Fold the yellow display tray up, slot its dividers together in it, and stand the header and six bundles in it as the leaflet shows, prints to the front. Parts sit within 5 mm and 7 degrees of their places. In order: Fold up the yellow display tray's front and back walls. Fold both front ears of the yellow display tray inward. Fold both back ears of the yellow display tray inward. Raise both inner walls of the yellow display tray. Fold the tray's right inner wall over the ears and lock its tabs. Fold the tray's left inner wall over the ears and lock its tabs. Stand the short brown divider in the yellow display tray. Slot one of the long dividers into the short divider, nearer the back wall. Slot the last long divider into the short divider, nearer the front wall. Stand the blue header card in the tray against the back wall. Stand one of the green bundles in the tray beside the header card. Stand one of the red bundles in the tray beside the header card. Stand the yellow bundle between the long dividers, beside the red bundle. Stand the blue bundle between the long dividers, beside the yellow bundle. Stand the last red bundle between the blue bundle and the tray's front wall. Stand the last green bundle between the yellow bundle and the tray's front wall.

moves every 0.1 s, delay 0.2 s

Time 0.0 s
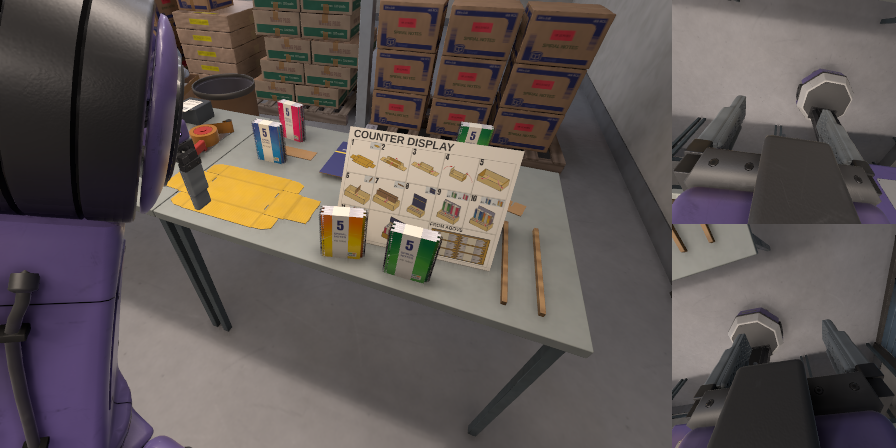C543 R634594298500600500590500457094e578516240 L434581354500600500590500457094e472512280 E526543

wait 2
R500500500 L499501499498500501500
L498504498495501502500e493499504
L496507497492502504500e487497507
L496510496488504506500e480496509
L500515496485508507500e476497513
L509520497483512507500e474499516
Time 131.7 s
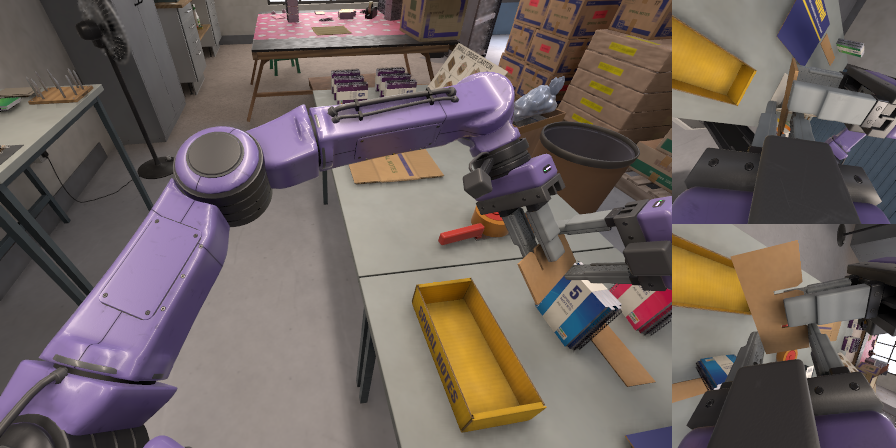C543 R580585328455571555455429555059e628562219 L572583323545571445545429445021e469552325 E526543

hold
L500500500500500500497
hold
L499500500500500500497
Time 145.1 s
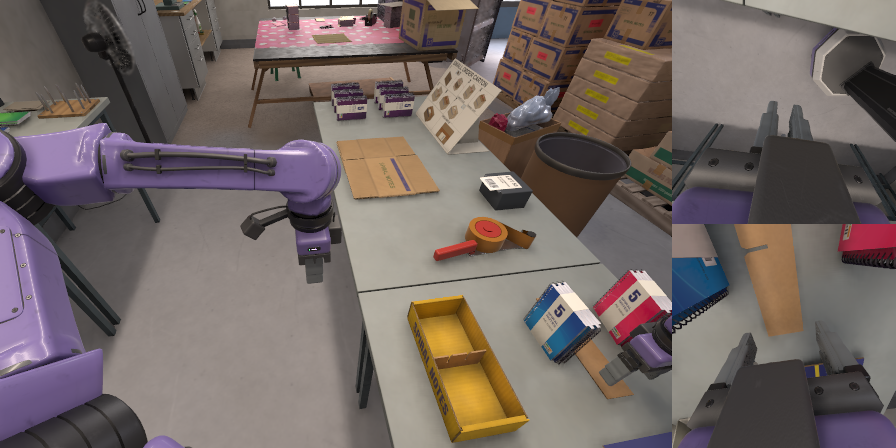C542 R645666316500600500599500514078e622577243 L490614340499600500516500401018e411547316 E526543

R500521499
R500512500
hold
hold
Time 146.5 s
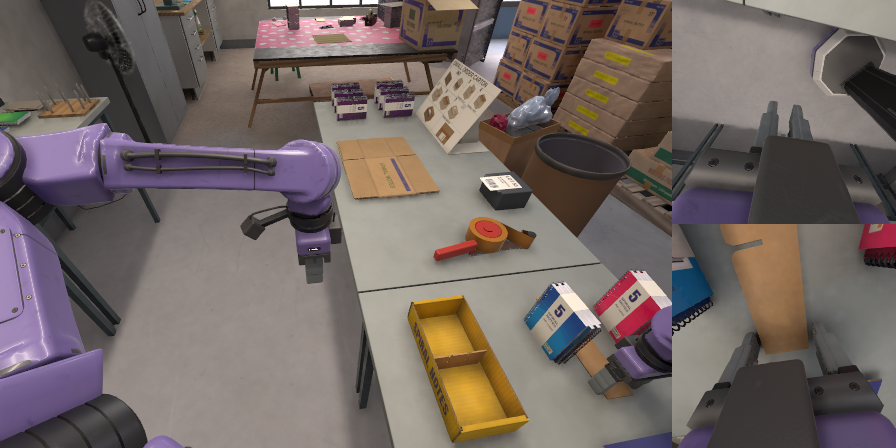C542 R645676316500600500599500514071e619583246 L490614340499600500516500401018e411547316 E526543

R500500500
R500490500500500500496
R501477500
R501461500500500500496e508479488
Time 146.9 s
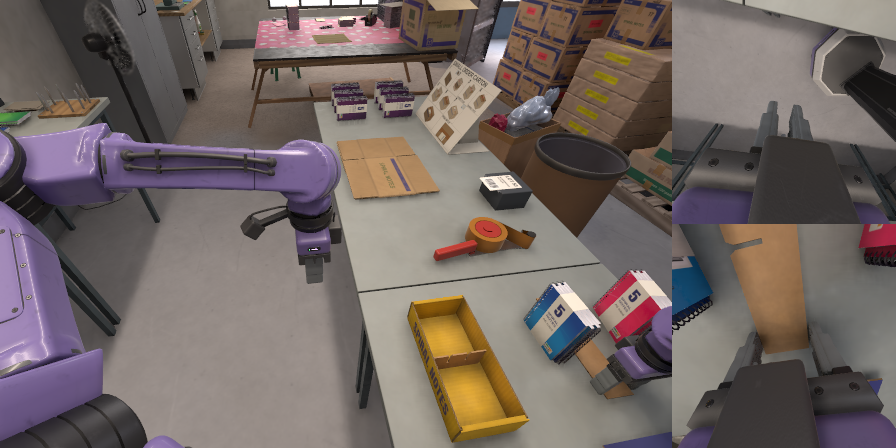C542 R645676316500600500599500514063e619583246 L490614340499600500516500401018e411547316 E526543

R500450499e508476488
R499443500e507474486
R499440500
R500439500
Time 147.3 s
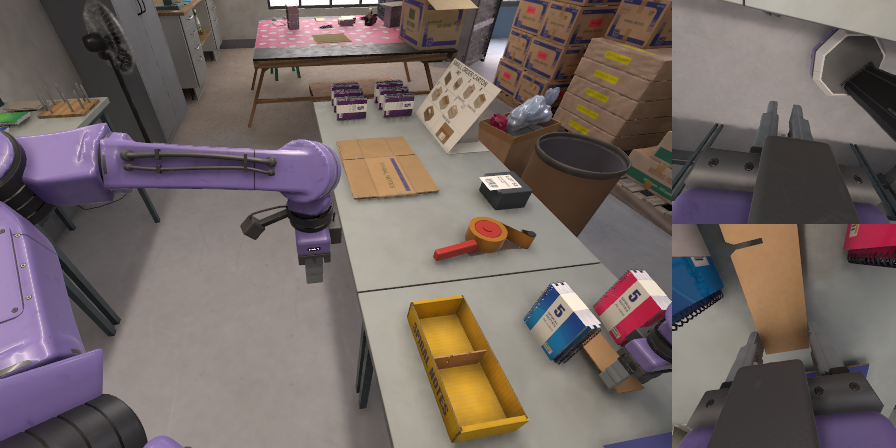C543 R645666316500600500599500514059e621577243 L490614339499600500516500401018e410547315 E526543

R500439500
R500443500
R500450500
R499466500
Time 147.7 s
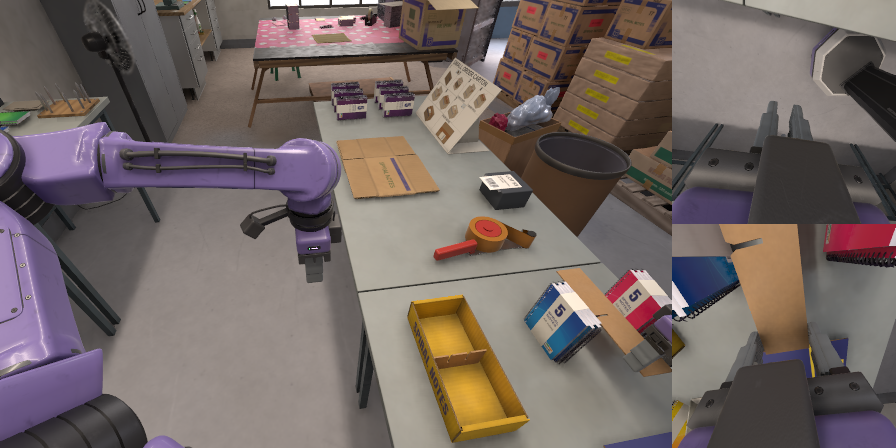C543 R645646316500600500599500514059e623567238 L490614339499600500516500401018e410547315 E526543

hold
hold
R500499500
hold
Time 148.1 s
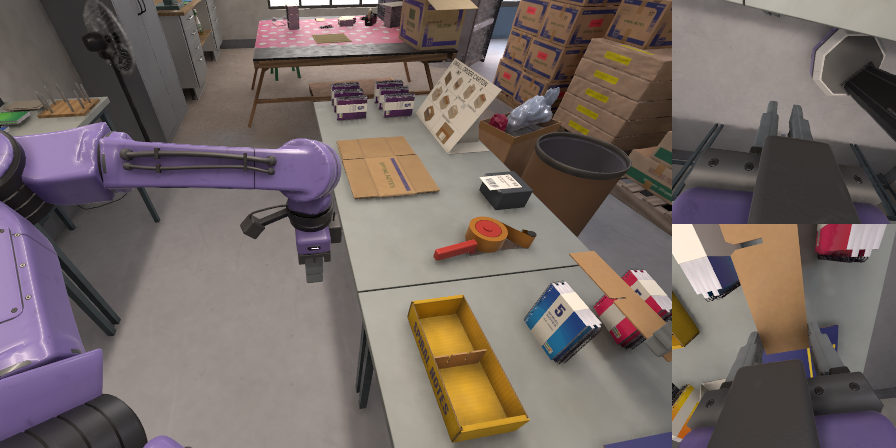C542 R645633316500600500599500514059e622561237 L490614340499600500516500401018e411547315 E526543

hold
B500500496
B500500484
B500500466
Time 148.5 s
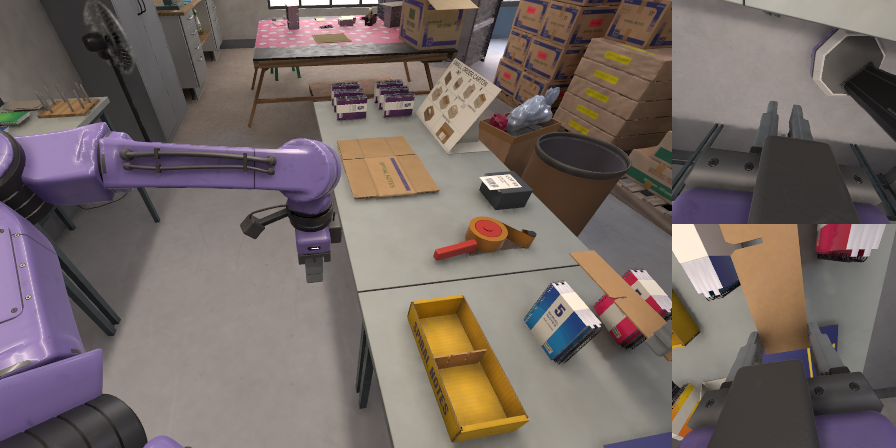C543 R645632316500600499599500514059e622561237 L490614339499600500516500401018e410547315 E526543

R502500498 B500500449
R503501497 L503499499 B500500437
R503500497 B500500431
B500500432
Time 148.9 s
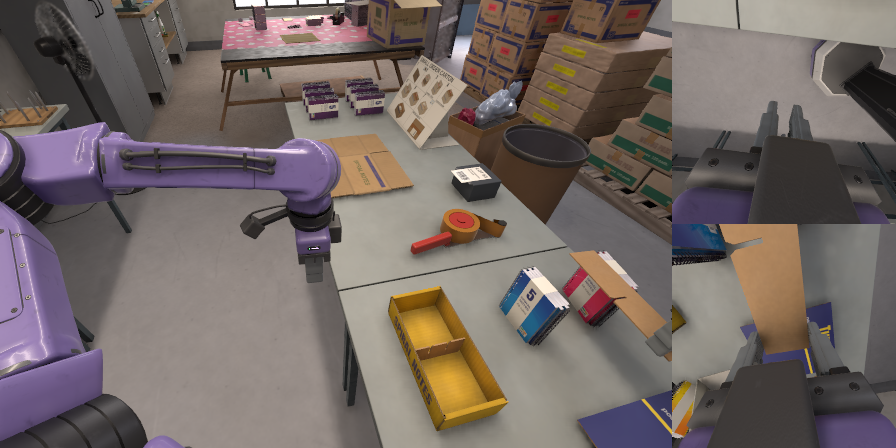C543 R645632316500600499599500514059e622561240 L490614339499600500516500401018e408547313 E526543

B500500439
B500500451
B500500466
R498500501 B500500484
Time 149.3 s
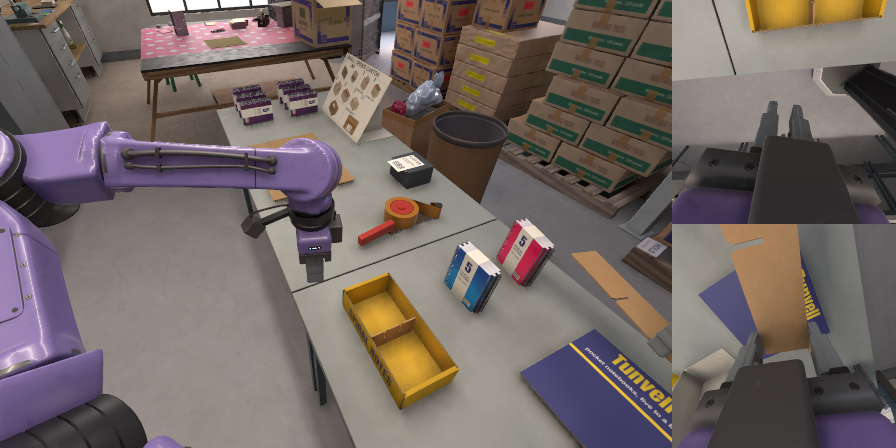C542 R645632316500600500599500514059e622561239 L490613340499600500516500401018e409547314 E526543

R498500503 L498500500
hold
hold
hold
